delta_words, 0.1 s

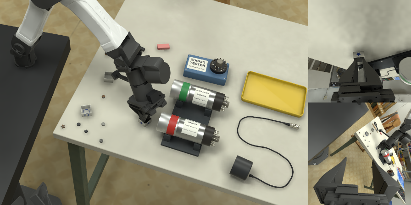R -217 1041 474, 24 53 81, 75 -63 19, 75. L 56 1156 785, 35 87 -34, 71 0 71, 14. Camera 1175, 6 81 59, 100 -7 0

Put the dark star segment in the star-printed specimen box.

L left 1 up 5 away 1 tipaway 0 open 11
